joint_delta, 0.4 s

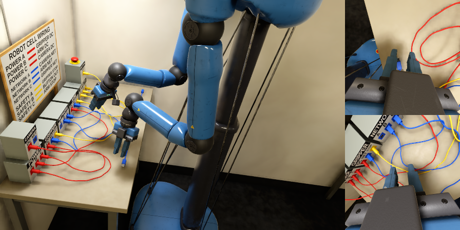R joints -36 -1 110 -18 -89 70, 457 -32 1008, 44 -7 -89, -56 -80 -22, 24. L joints -38 -19 112 -23 -99 104, 303 153 927, 15 38 -91, 93 -37 0, 24. Torso joints 842. Base. Camera 161 927 1711, -5 -81 -58, -99 -5 15

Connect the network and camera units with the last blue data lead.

R595414567486494505500 L466529472509467578500 B500500500
